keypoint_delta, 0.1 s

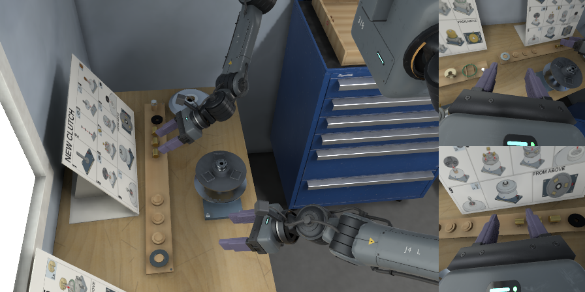R -141 984 882, -82 55 -16, -20 0 98, 58. L 53 859 504, -78 57 25, 31 0 95, 60. Base. Camera 1073, 2 75 66, 100 -3 0

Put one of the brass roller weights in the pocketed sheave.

R487518503491498514503498516 L500500500 B500500500
